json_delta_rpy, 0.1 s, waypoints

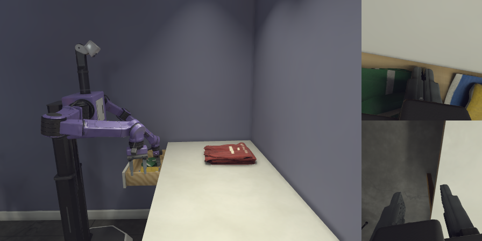R 376 -463 984, 0 0 -100, 99 12 0, 51. L 484 321 697, 13 -1 -99, -14 -99 0, 4. Base. Camera 464 -1547 1456, 11 97 -21, 99 -12 -3

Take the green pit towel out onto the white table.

{"right": {"position": {"x": 0.4, "y": 0.3, "z": 0.1}, "rotation": {"roll": 0.0, "pitch": -0.1, "yaw": 0.1}}, "left": {"position": {"x": -4.0, "y": 7.8, "z": 18.0}, "rotation": {"roll": 0.0, "pitch": 0.3, "yaw": 0.0}}, "base": {"forward": -0.1, "left": 0.0, "turn_left": 0.0}}
